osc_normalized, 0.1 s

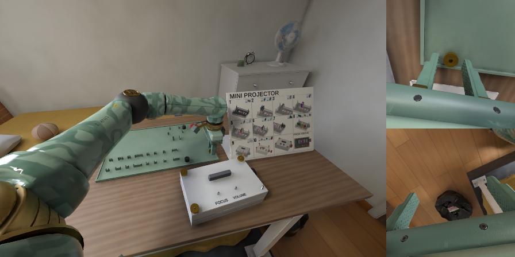R 401 -442 981, 0 0 -100, -56 83 0, 110. L 618 256 834, 0 0 -100, 72 69 0, 37. Base. Head 36 35. Camera 184 51 1284, 66 47 -58, 58 -81 0

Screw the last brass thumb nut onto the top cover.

[0.000, 0.000, 0.000, 0.000, 0.000, 0.000, -1.00, 0.002, 0.000, -0.021, 0.000, 0.000, 0.000, 0.32, 0.000, 0.000, 0.000, 0.000, 0.000]
